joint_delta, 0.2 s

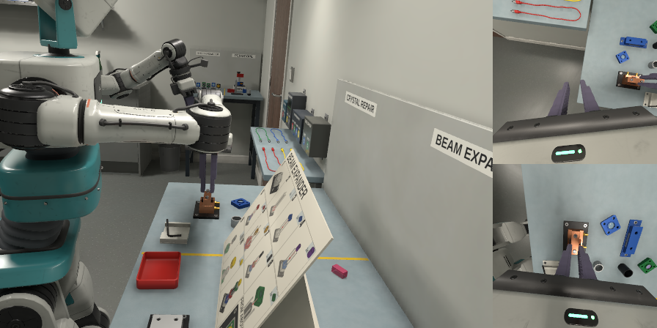R joints 85 0 -87 82 -95 92 10, 426 70 81, 0 0 -100, 95 -32 0, 16. L joints 67 67 -42 121 -99 106 49, 437 329 213, 31 2 -95, 5 -100 0, 28. Torso joints 391. Base. Camera 208 -932 497, 30 90 -31, 95 -30 6

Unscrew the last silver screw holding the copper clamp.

R485515511522484510794500 L496502499502498496500500 T503
